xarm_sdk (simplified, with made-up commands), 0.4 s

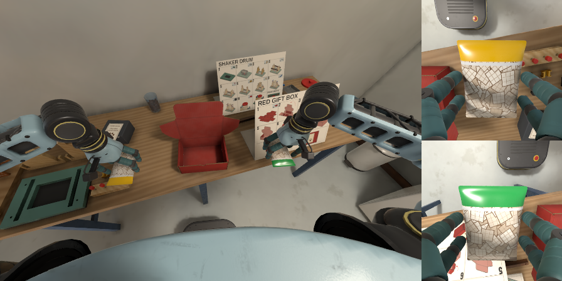R 350 -275 215, 0 0 -100, 0 100 0, 74, tips 19 -44 131, 19 47 131, -19 46 131, -19 -45 131. L 341 267 216, 0 0 -100, 0 100 0, 74, tips 19 45 131, 19 -46 131, -19 -46 131, -19 45 131. Base. Head -5 56. Camera 124 -9 652, 55 -5 -83, -9 -100 0
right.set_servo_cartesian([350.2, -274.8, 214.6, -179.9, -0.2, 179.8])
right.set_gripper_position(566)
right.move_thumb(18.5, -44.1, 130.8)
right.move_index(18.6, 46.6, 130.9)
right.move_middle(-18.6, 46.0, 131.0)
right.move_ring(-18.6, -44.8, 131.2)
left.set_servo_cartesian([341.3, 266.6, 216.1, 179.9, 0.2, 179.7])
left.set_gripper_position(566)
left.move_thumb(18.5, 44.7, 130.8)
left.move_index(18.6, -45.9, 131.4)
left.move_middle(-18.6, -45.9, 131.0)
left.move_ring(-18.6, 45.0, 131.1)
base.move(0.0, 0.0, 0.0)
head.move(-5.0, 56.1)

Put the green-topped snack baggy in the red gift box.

right.set_servo_cartesian([350.0, -274.1, 214.9, -179.8, -0.2, 179.8])
right.set_gripper_position(453)
right.move_thumb(18.5, -38.3, 130.9)
right.move_index(18.6, 37.0, 131.1)
right.move_middle(-18.6, 36.9, 131.2)
right.move_ring(-18.6, -36.0, 131.2)
left.set_servo_cartesian([341.1, 267.2, 216.1, 179.9, 0.2, 179.7])
left.set_gripper_position(453)
left.move_thumb(18.5, 38.9, 131.0)
left.move_index(18.6, -37.0, 131.8)
left.move_middle(-18.6, -37.0, 131.2)
left.move_ring(-18.6, 36.4, 131.2)
base.move(-0.4, -14.4, -0.4)
